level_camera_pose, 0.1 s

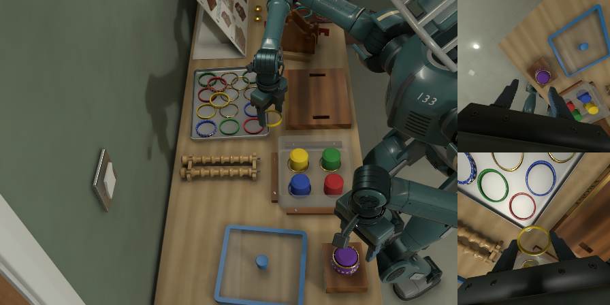R 31 1126 1038, 2 100 -2, 68 0 73, 64. L 188 962 514, 1 100 0, -59 0 81, 60. Base. Camera 1209, -7 78 63, 100 8 0
R508781509502600498568500573064 L547741379501600500441500581060 B500500500

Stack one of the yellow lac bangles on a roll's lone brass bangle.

R514780498501600498568501573060 L547741378
